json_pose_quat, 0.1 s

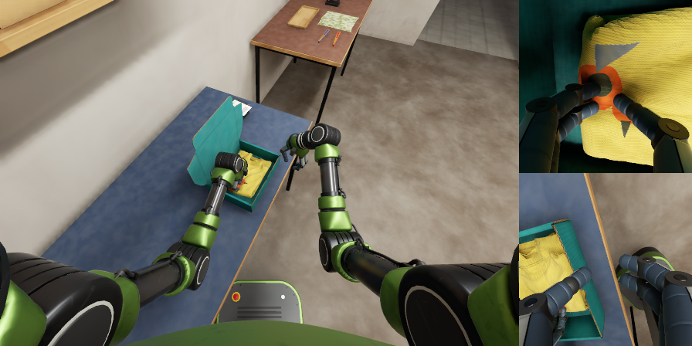R 615 -132 142, 4 9 -100, -58 -81 -10, 30, tips 0 -24 146, 12 23 146, -12 23 147. L 569 100 30, -10 11 -99, 88 -46 -14, 14, tips 0 18 146, 12 -14 147, -12 -14 146. Base. Head 0 58. Camera 103 -1 880, 53 0 -85, 0 -100 0
{"right": {"position": [0.615, -0.132, 0.142], "rotation": [0.048, -0.951, 0.307, -0.005], "gripper": 0.030, "thumb": [0.000, -0.024, 0.146], "index": [0.012, 0.023, 0.146], "middle": [-0.012, 0.023, 0.147]}, "left": {"position": [0.569, 0.100, 0.030], "rotation": [0.071, -0.854, -0.515, 0.014], "gripper": 0.014, "thumb": [0.000, 0.018, 0.146], "index": [0.012, -0.014, 0.147], "middle": [-0.012, -0.014, 0.146]}, "base": [0.000, 0.000, 0.000], "head": [0.002, 1.012]}

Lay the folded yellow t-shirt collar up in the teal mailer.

{"right": {"position": [0.615, -0.132, 0.141], "index": [0.012, 0.023, 0.147], "middle": [-0.012, 0.024, 0.147]}, "left": {"position": [0.564, 0.102, 0.028], "rotation": [0.074, -0.854, -0.515, 0.017], "thumb": [0.000, 0.017, 0.146]}}
